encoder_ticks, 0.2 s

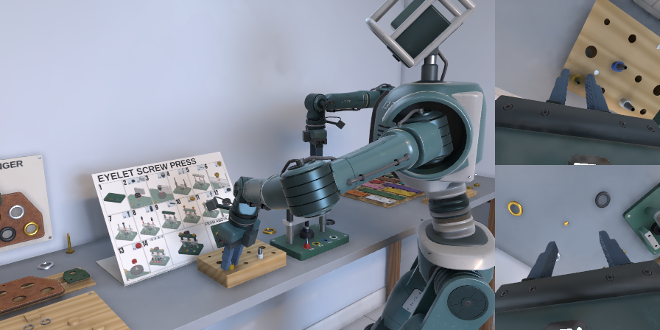R joints 106 80 -103 124 -86 91 21, 351 -341 194, -1 -1 -100, -39 92 0, 67. L joints 75 52 -96 107 -117 60 -138, 488 207 54, 31 -12 -94, -34 -94 1, 27. Torso joints 429. Base. Camera 134 1192 540, 28 -93 -22, -96 -29 -3
3253,2959,871,3456,1066,3084,2285,67,2906,2643,952,3260,719,2736,474,27,429,0,0,2048

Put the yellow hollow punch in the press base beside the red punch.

3253,2959,871,3456,1066,3084,2284,67,2903,2641,951,3259,716,2733,476,27,429,0,0,2048
